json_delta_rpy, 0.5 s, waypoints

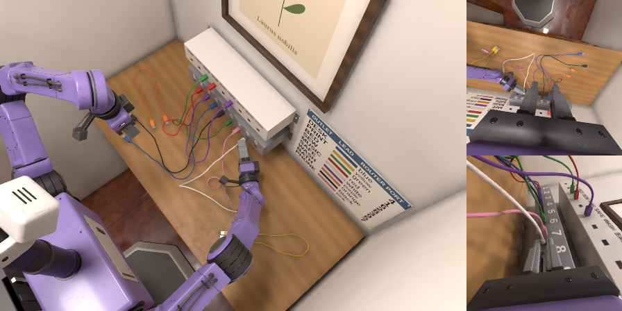R 657 88 109, 49 87 0, -1 0 100, 12. L 352 200 423, 17 0 -99, 0 100 0, 27. Base. Camera 289 -302 1220, 26 31 -91, 78 -63 1

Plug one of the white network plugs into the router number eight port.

{"right": {"position": {"x": 14.1, "y": 0.6, "z": -1.2}, "rotation": {"roll": -0.1, "pitch": 0.1, "yaw": 0.0}, "grip": 0.00}, "left": {"position": {"x": -0.1, "y": 0.1, "z": 0.0}}, "base": {"forward": -0.8, "left": 0.0, "turn_left": 0.0}}
